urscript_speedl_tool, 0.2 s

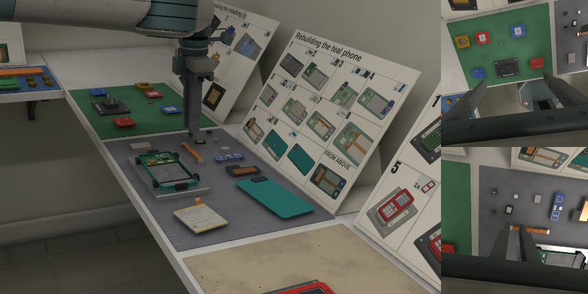R -49 435 1200, -1 100 -1, 40 0 -92, 21. L -250 241 1430, 0 100 0, 39 0 -92, 128. Base. Camera 1314, 2 38 93, 100 -4 0

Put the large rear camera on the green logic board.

speedl(in_tool([0.165, -0.130, 0.014, 0.01, -0.01, -0.01]), a=5) # right
rq_move(213) # right
speedl(in_tool([0.000, 0.000, 0.000, 0.00, 0.00, 0.00]), a=5) # left
rq_move(0) # left
set_base([0.000, 0.000, 0.00])
